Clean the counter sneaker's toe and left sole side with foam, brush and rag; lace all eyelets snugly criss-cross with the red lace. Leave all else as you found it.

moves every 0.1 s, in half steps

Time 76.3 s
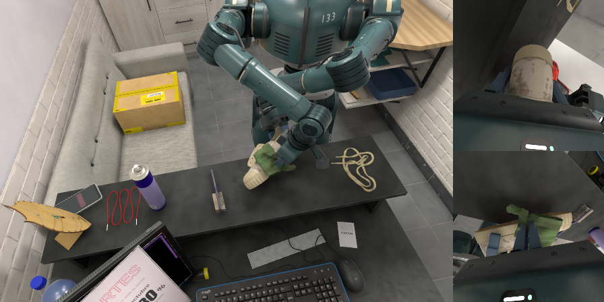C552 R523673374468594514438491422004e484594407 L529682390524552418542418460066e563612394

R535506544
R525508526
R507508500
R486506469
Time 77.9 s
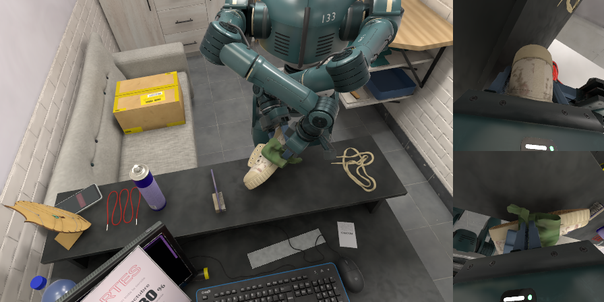C552 R528674379468594514438491422004e486594407 L529682390524552418543418461066e563612394

R466502448
R457498442
R461496454
R468496471
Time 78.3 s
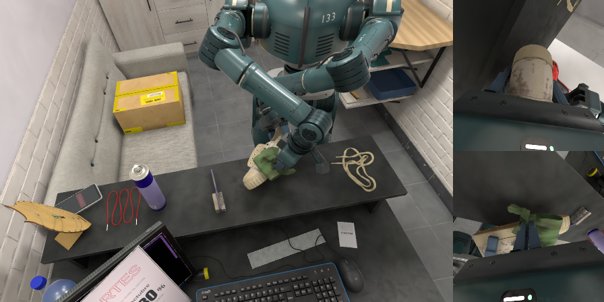C552 R521674369469594515438492422004e484597406 L529682390524552418542418460066e563612394

R481496486
R489498495
hold
hold
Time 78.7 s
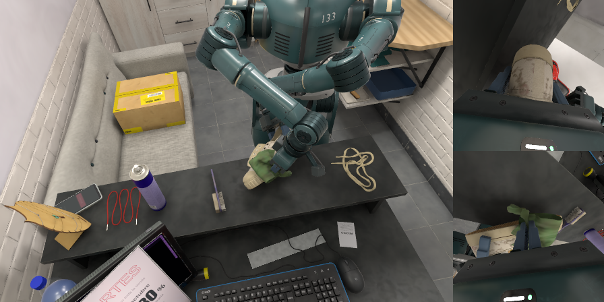C552 R519673367469594515438492422004e483597407 L529682390523552418542418460066e563612394

hold
hold
R497488482
R494476467
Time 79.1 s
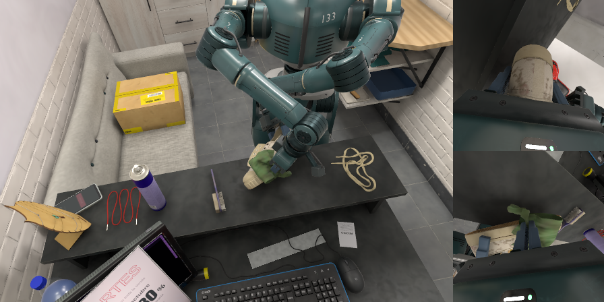C552 R518672366469594515438491422004e484597406 L529682390524552418542418461066e563612394

R497480475
hold
hold
hold
hold
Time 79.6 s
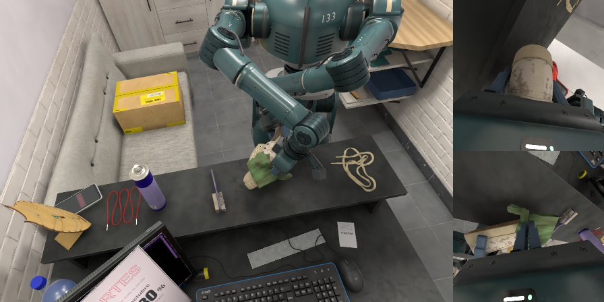C552 R518670363469594515438491422004e485597406 L529682390524552418543418461066e563612394

hold
R501476497
R501452497
R490440500502492499500
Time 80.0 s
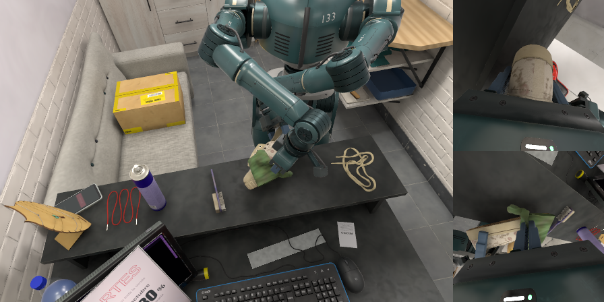C552 R518665362469594514438491422004e485595407 L529682390524552418543418461066e563612394

R476442504502480496500
R455462509504466492500
R438488512505454489500
R430502515506446488500
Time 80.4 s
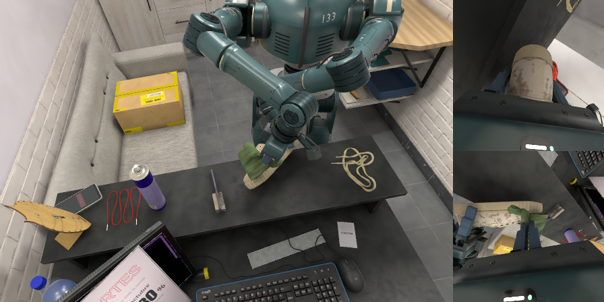C552 R509657364471595509458496409004e474589411 L529682390524552418543418461066e563612394

R430504515506446488500
R433504515506446488500
R433502515504446488500e422500542
R431504513504446488500e425502547
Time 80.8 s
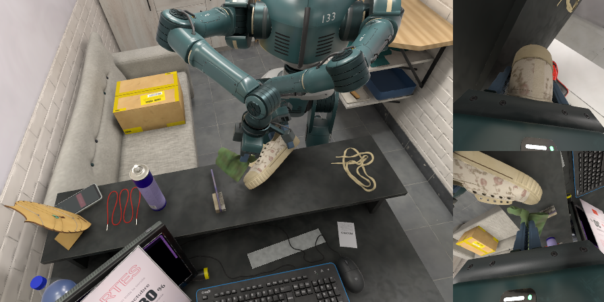C552 R494658367477597502497502400004e456589419 L529682390524552418543418461066e563612394

R430504515506448488500
R425510515506446488500
R423518515506446488500
R416532512505450489500
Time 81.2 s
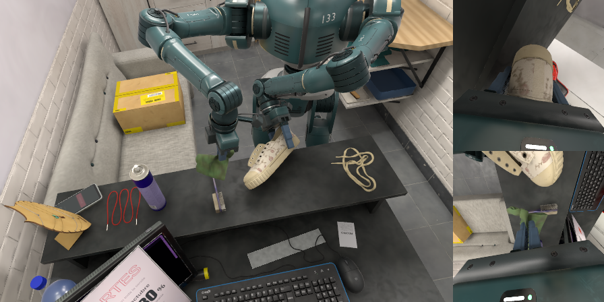C552 R478660370486599499536504407004e441593430 L529682390524552418543418461066e563612394

R414542509503454491500
R414550506504458492500
R415554503504462492500
R415556503503466493500e472534529
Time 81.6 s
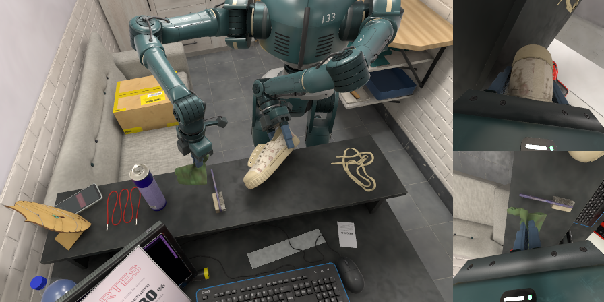C552 R462669372493600499561503421004e431602439 L529682390524552418543418461066e563612394

R416558505503466493500e476528529
R426554505501470494500
R439552503502476496500
R464550501502484499500
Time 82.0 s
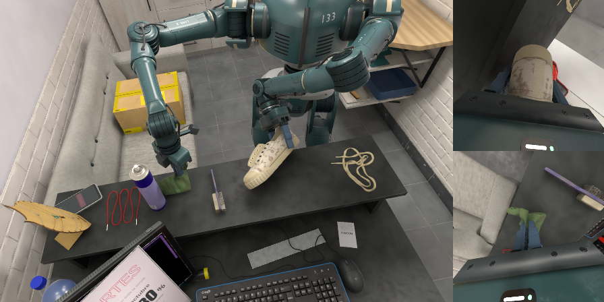C552 R443682373499600500579501438004e427608443 L529682390524552418543418461066e563612394

R486550500
R496546501500498500500
R500538500
R502522499
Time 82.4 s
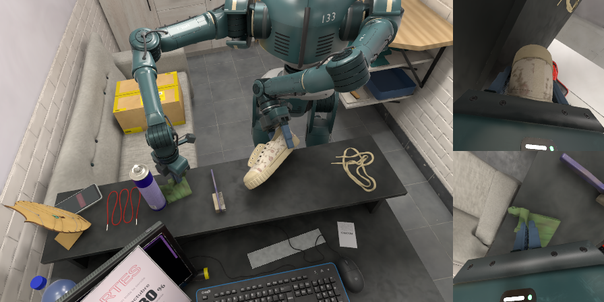C552 R441692373499600500580501441004e427613442 L529682390524552418543418461066e563612394

hold
hold
hold
hold
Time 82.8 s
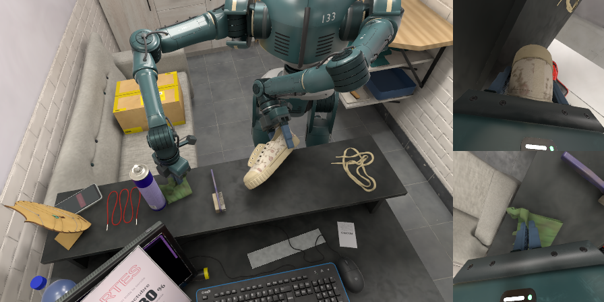C552 R441693373499600500580501441004e427613442 L529682390524552418543418461066e563612394

hold
hold
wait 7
R500500500500498500540 L503502498505494511500
R500500500500498500540 L508506494512488524500e539508475
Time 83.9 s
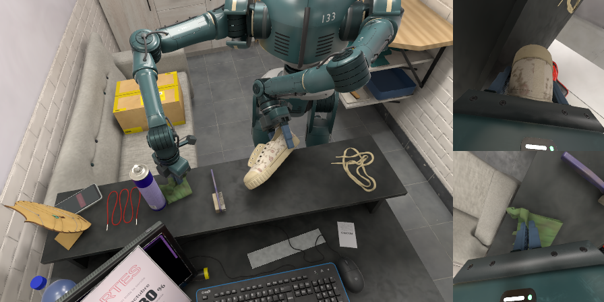C552 R441693373499600500581501441004e427613442 L529682390524552418543419461066e564612394

R500500500500500500540 L512510492513486530500
R500500500500500500534 L512510492514486531500
L510508493516486530500
R499496503 L510508493516486530500
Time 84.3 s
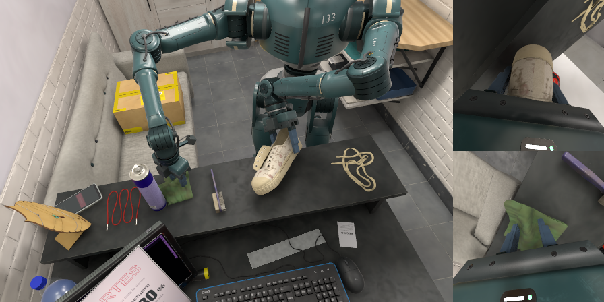C552 R441693373499600500581501441043e427613442 L531684388518568429566438457066e575613387

R498476511 L510508493514486531500
R496454519500502500464 L510508493513486530500
R491442528499510498500e483472539 L508508494515486529500
R482440534499522498500 L507508493516486530500
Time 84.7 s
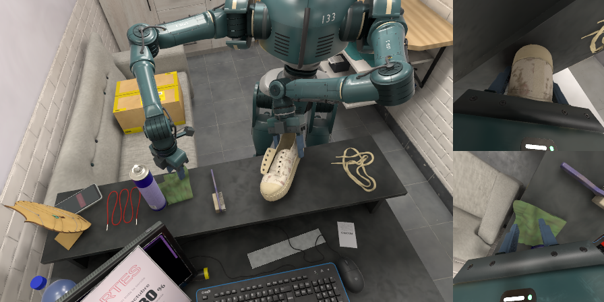C552 R440685376500600500579500439036e424610447 L533686387509579440582459459066e588615383

R473456531498544497500 L507506493514486531500
R464476525497562495500 L509506492514484531500
R459486521495570493500 L507508493515484529500
R456488521495574493500 L507512495515486529500
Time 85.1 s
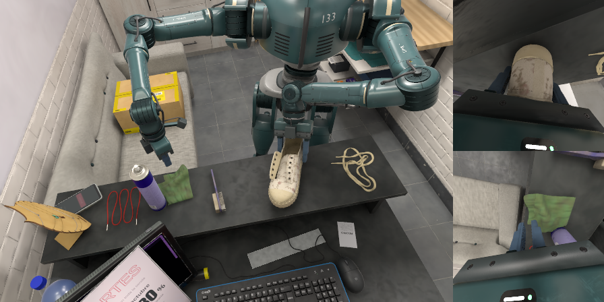C552 R433678382502600496547496412014e421609457 L535688385496587451592484465066e602618381

R458488520495574493500 L503518498512490524500
R456490518497574495500 L500524500510492518526
R458494510497572495500e494500523 L498518501505496511500
R460498501497574492500e497496514 L500506500501498504500
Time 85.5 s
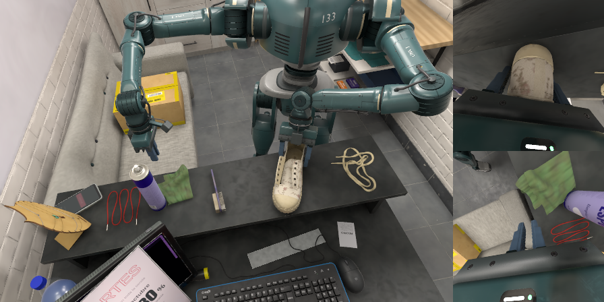C552 R425676386503600492501492400014e419610465 L535692385487590458595499470070e610622381

R463502489498572490500
R465506478496574488500 L500498500
R465510471498572490500 L501478502
R466510468498572487500 L502452506
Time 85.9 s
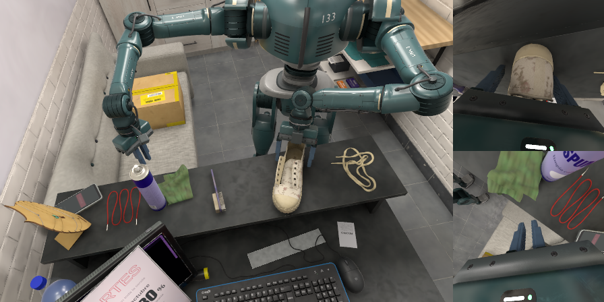C552 R417677383506599488448492415014e419610463 L535692385486590458595500470092e610621381

R467510467498572487500 L503430508500498500500
R469510466498572490500 L503418508503496501460
R477510453499560491500 L505430497508482504460
R485512443497548492500e519502440 L507452485516468509460
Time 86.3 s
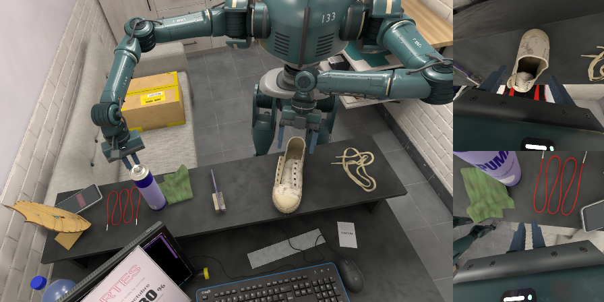C552 R409679374507598483410499457014e421611456 L536675386487590459597502476082e612613381

R496510442498526497500e523500442 L509474474522456511460
R504508453 L507486468525448512460
R503502473 L507492468525446512460
R502500492500500500500 L507494468525444512460
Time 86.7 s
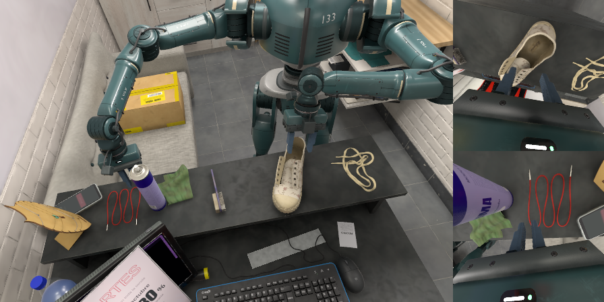C552 R409681364507598481405500468014e425612445 L538671380492596472598512513046e616614381

R500500500 L506492467525444515464
L506490467525446515500
L506492467526446513500
L504492468525446512500
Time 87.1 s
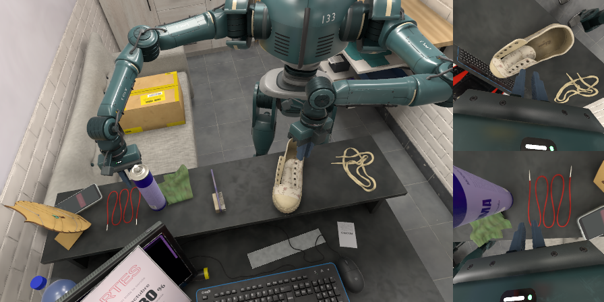C552 R410681364507598481405501468014e425612445 L539669374491599486586515549014e620617382

L504490468524446513500
L503490469525446515500
L502488467525446515500
L500488466524448513500
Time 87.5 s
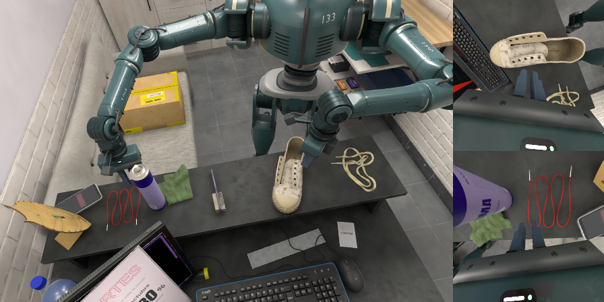C552 R409681364507598481405500468014e425612445 L539667367484599500557509582009e622620382

L502492472521456510500
L501494480516468509500
L499496488508482504500
hold
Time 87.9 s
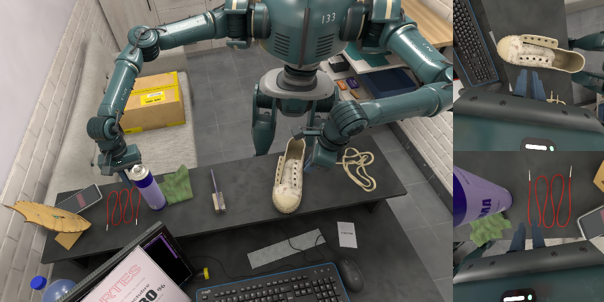C552 R409681364507598481405500468014e425612445 L539665361475597508530499595009e623621383

L500500500
hold
hold
hold
L484508509496502491503
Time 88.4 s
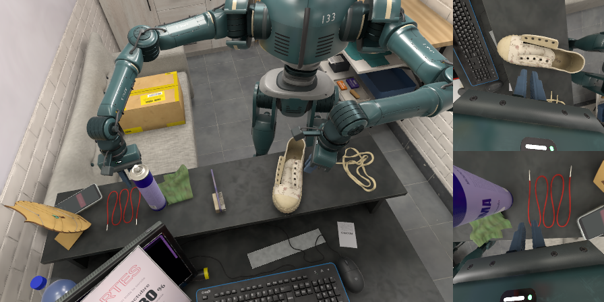C552 R409681364507598481405500468014e425612445 L539665361476597508530500596009e623621383

L465516519494504480503
L447524529491504472497
L440530532490504468500
L455542524490502475500
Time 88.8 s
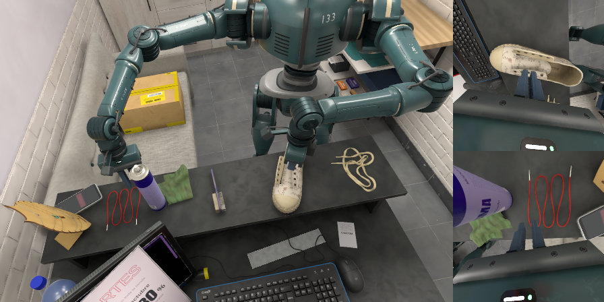C552 R409681364507598481405500468014e425612445 L528671368497600502533500595005e607619381

L477552513494502487500
L493548505
L500536500
L508518497500500500500
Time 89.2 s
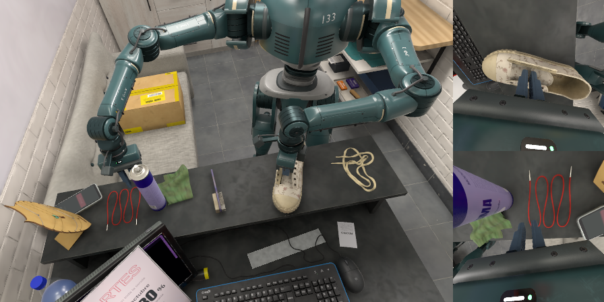C552 R409681364507598481405500468014e425612445 L527680368500600500533500594005e601622381

L515506497
L512498496
L508494497
L507490495
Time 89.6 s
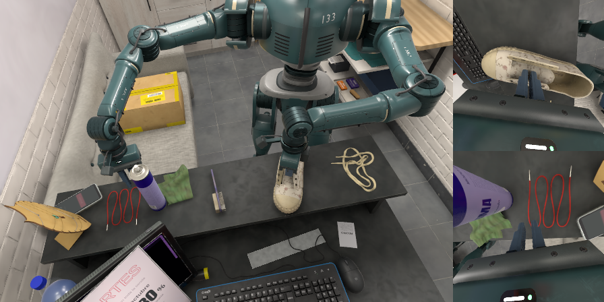C552 R409681364507598481405500468014e425612445 L529680368500600500533500594005e603622381

L507490495
L509490496
L514490495
L518492495
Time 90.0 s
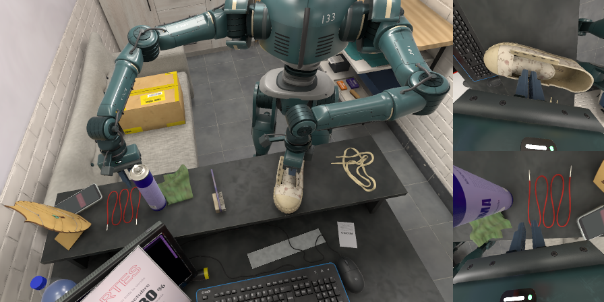C552 R409681364507598481405500468014e425612445 L531677367500600500533500594005e605621381

L520496494
L518498495
L515500497
L509500499
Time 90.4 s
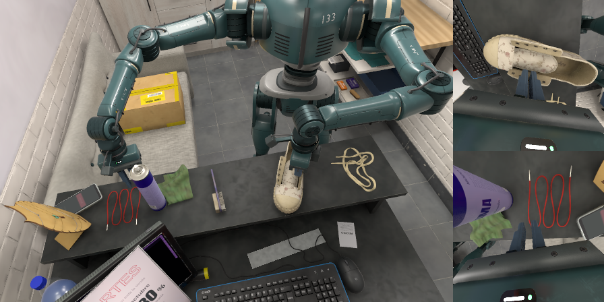C552 R409681364507598481405500468014e425612445 L535677366500600500533500594005e609621381

L503498501
L497486499
R500502500 L496472501501500502505
R500518500 L501464497503500508500
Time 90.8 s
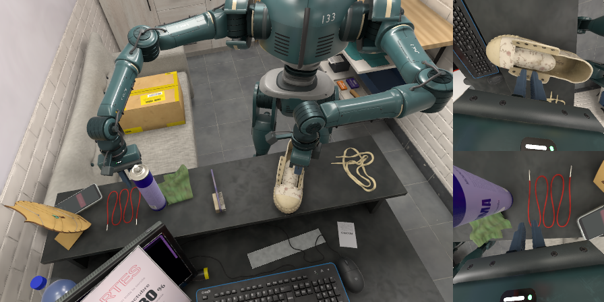C552 R409682364507598481405500468014e425612445 L535673366499600500533500594010e609619381

R502538499 L509460492505500514500
R502546496498500501500 L513466484508500522500
R502542496 L516474481508500526500
R502534499 L516480484507500524500
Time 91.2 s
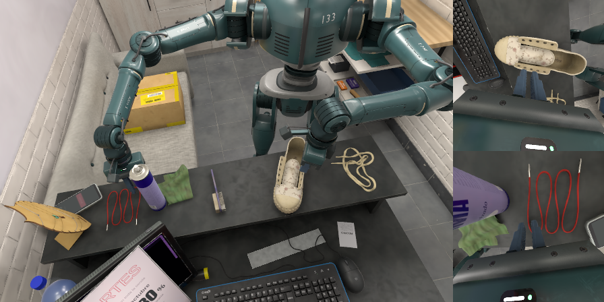C552 R410690363506598480405500468014e426616444 L537667363485599505533500594010e618619381

R500528500 L512484489506500520500
R500516500 L507492493505500511500
hold
hold
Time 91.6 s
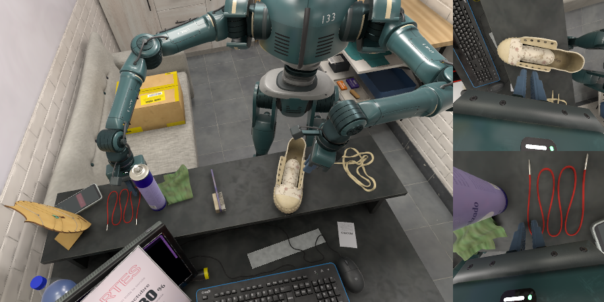C552 R410694363506598480405500468014e426617443 L539664361476597508533500594010e623621382

hold
hold
R500502500
R500504500
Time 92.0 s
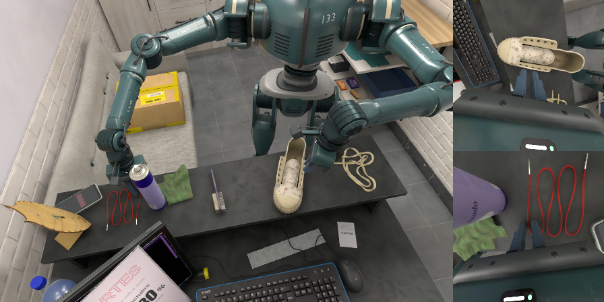C552 R410694363506598480405500468014e426617443 L539664361476597508533500594010e623621382

R500504500
R499504498
hold
R502504499
hold
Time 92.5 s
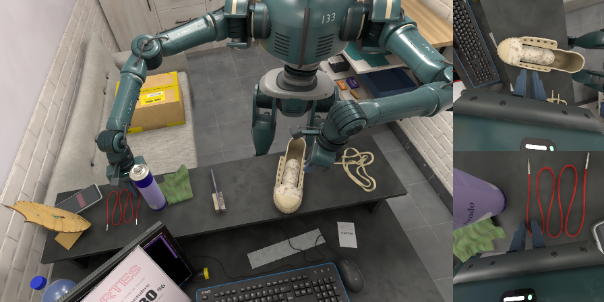C552 R410694363506598480405500468014e426618443 L539664361476597508533500594010e623621382

R502504499500500500486
hold
hold
hold
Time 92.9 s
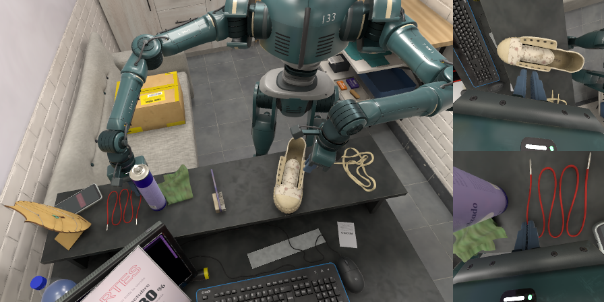C552 R410694363506598480405500468001e426618443 L539664361476597508533500594010e623621382

hold
hold
hold
hold
hold
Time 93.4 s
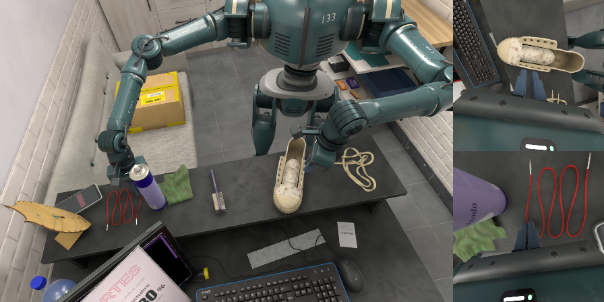C552 R410694363507598480405500468001e426618443 L539664361476597508533500594010e623621382

R496480505500500500500 L483504507498500497497
R497454509 L464510515496498491500
R506426515499502496500 L444514524496498483500
R518410519500504490500 L433518530494498480500
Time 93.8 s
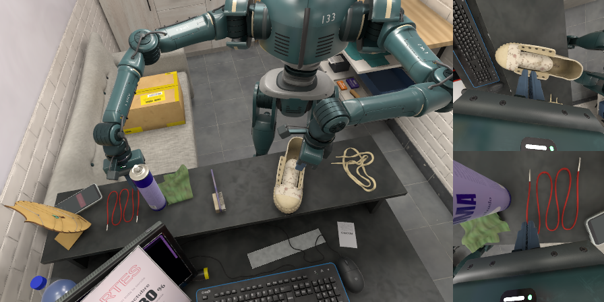C552 R410686365507598480405501469001e424614447 L532666364482598506532500595005e614620381

R535404522503506483500 L428520533491498477500
R549408522505508479500 L430522532492500478500
R556408522505510475500 L447530525496500483500
R559408522505510475500e494472523 L467538516498500490500
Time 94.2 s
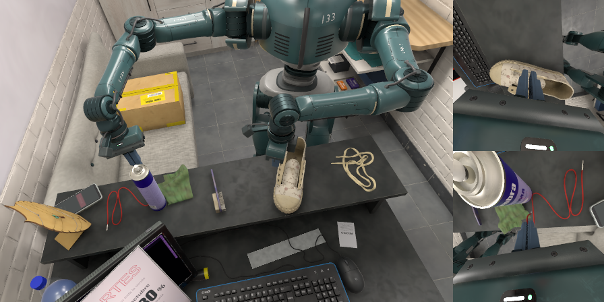C552 R420665370520596481404515475001e422608454 L518672371498600501532500595005e594619382

R564412522506510474500e497474524 L487538506
R572418520505510472500e496480519 L498530501
R585428517506512469500 L511516495498500501500
R594440513506512467500 L517500493
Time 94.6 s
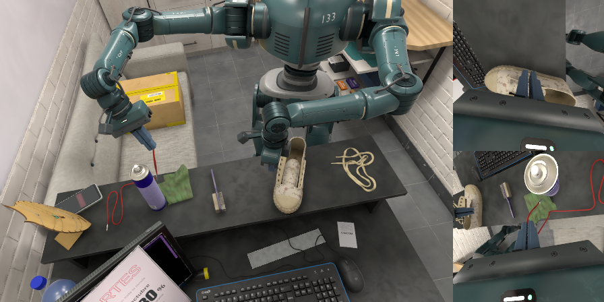C552 R435647374538591482408535483001e421603459 L517678371500600500532500595005e592621382

R602452507505512465500 L514496495
R607464504505512465500 L506494498
R612472503507514464500 L498480501
R610476501508514465500e499500503 L496464501501500502535
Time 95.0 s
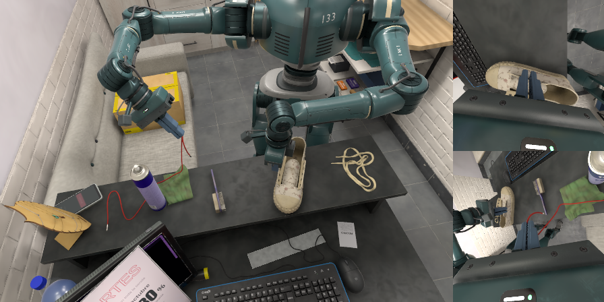C552 R458639375558579481419558494001e421604460 L519676371499600500532500595005e594620382

R609476502506512467500e500498500 L503458498505498518500
R609474500505512465500e501502497 L515460494512498538500
R611476499504512468500 L523466491516498555500
R604478499505512472500 L526472492518498561500
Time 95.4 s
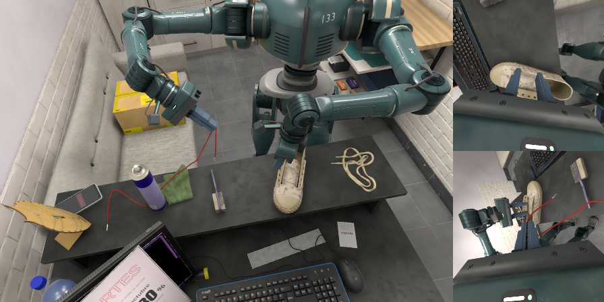C552 R482634375574564478435576503001e421604460 L521667370475597507531501595035e608622381

R591480498503510476500 L526472492519498562500
R578486497502508482500 L526470492518500561500
R573488496501506484500 L526468489519500562500
R571490494503504486500 L529466489519498562500
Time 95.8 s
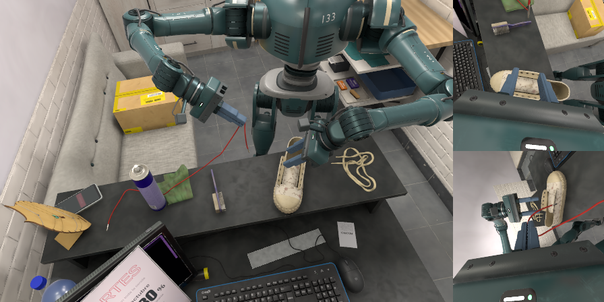C552 R498630375580554475446584509001e422604456 L526661368439577518530501595040e631635386

R571490494502504489500e514486471 L531466488519498562500
R571490494500504490500 L531466488519498562500
R571490494500504490500 L532464490519498562500
R569492494502504489500 L532464490518500561500
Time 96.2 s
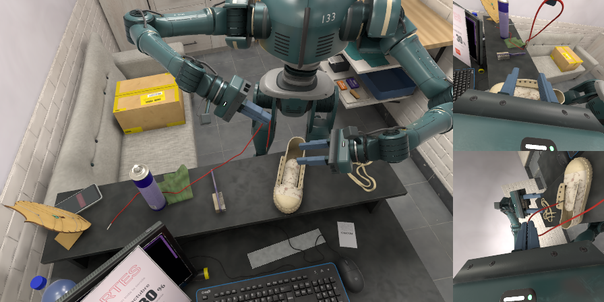C552 R516628373584547473455588512001e425602449 L534652366409533526528501596040e642650397

R557494495500504490500 L522474492516500555500
R544494496500502493500 L507486495514500544500
R523496498 L488500504508500526500
L474512508
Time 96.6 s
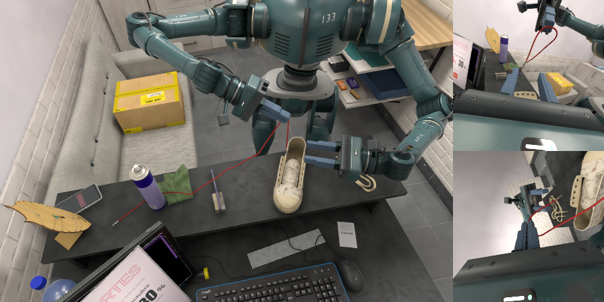C552 R526627372586542472460591513001e428601444 L536649365404500528528500596040e640661403

R500500500 L478512508
hold
hold
hold
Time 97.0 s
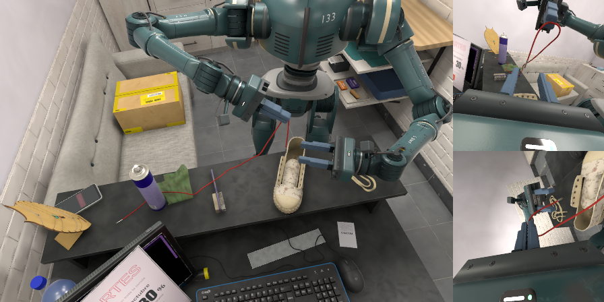C552 R526627372586542472460591513001e428601444 L533650366404500528528500596040e639662403

hold
hold
hold
hold
